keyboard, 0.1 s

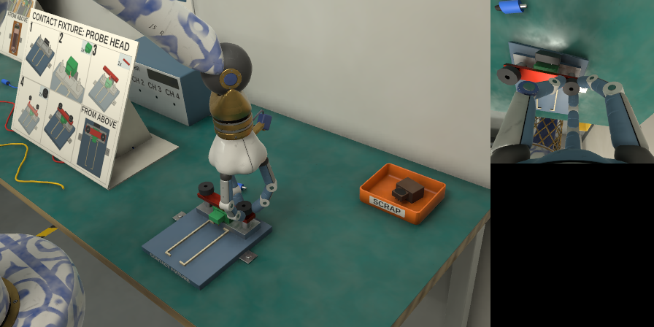R -64 584 724, 0 100 0, 49 0 -87, 22, tips 0 -20 146, 15 9 146, -15 11 146. Base. Camera 651, -6 57 82, 99 11 0

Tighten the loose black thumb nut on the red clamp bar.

> e12 x15 thumb 0 1 -1
